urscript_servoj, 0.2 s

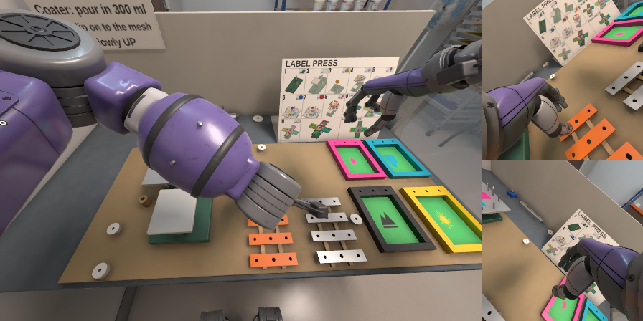R joints 68 65 -12 120 71 -91 20, 480 -302 227, -1 0 -100, 97 25 -1, 39, tips 15 20 124, 24 74 125, 6 73 125, -10 40 66. L joints 128 6 -114 126 48 -82 120, 382 -76 73, 0 -1 -100, -99 16 0, 32, tips 15 -23 125, 23 -70 125, 6 -70 125, -10 -40 66. Torso joints 389. Base. Head -3 50. Camera 177 -3 464, 65 -3 -76, -4 -100 0
servoj([1.1882, 1.1281, -0.2046, 2.0923, 1.2434, -1.5873, 0.3557]) # right
rq_move(151) # right
set_thumb([0.015, 0.020, 0.124]) # right
set_index([0.024, 0.074, 0.125]) # right
set_middle([0.006, 0.073, 0.125]) # right
set_ring([-0.010, 0.040, 0.066]) # right
servoj([2.2327, 0.1122, -1.9833, 2.2002, 0.8454, -1.4381, 2.0903]) # left
rq_move(171) # left
set_thumb([0.015, -0.023, 0.125]) # left
set_index([0.023, -0.070, 0.125]) # left
set_middle([0.006, -0.070, 0.125]) # left
set_ring([-0.010, -0.040, 0.066]) # left
set_torso([0.389])
set_base([0.000, 0.000, 0.0000])
set_head([-0.0437, 0.8679])

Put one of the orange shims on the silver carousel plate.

servoj([1.1922, 1.1270, -0.2051, 2.0924, 1.2443, -1.5893, 0.3567]) # right
set_thumb([0.015, 0.019, 0.124]) # right
set_index([0.024, 0.073, 0.125]) # right
set_middle([0.006, 0.074, 0.125]) # right
set_ring([-0.010, 0.040, 0.067]) # right
servoj([2.1816, 0.0318, -1.9766, 2.1439, 0.8791, -1.5563, 2.2215]) # left
rq_move(170) # left
set_thumb([0.015, -0.023, 0.124]) # left
set_base([0.000, 0.000, -0.0001])
